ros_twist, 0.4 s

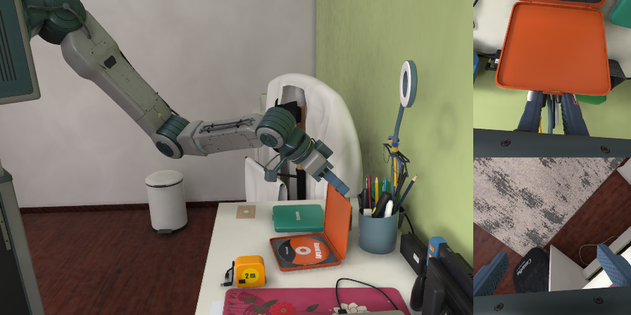R 724 -240 192, 0 0 -100, 0 100 0, 110. L 650 594 163, 41 56 -72, -80 59 0, 23. Camera 1123 -128 515, -72 63 -31, 67 74 -6

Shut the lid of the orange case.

right_twist: {linear: {x: 0.000, y: 0.000, z: 0.000}, angular: {x: 0.00, y: 0.00, z: 0.00}}
right_gripper: {position: 0.110}
left_twist: {linear: {x: -0.054, y: -0.070, z: -0.006}, angular: {x: 0.47, y: -0.36, z: 0.00}}
left_gripper: {position: 0.000}
